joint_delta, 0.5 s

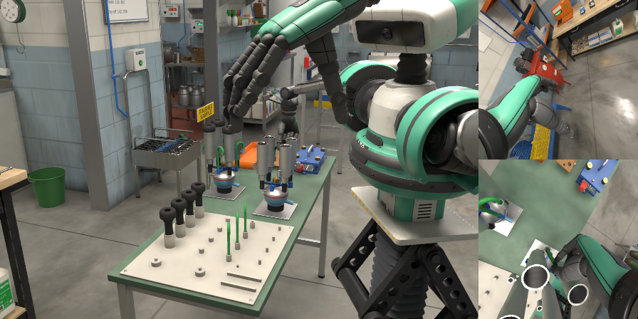R joints 86 117 -104 70 99 -72 75, 137 -730 240, 35 50 -79, -41 -67 -61, 0, tips 16 36 124, 16 57 126, 7 44 68, -10 41 61, -21 40 55. L joints 16 114 20 89 112 -87 7, 382 458 669, 0 1 -100, -100 0 0, 96, tips 15 12 123, 21 -106 124, 4 -106 125, -13 -107 122, -28 -104 102. Torso joints 387. Base. Camera 486 902 780, -11 -94 -34, -99 11 -1

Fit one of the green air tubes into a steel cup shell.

R519495472493499513496500t500504499i501495499m500500501r500500501l501500501 L499501501499501500500500 T499 B500500500
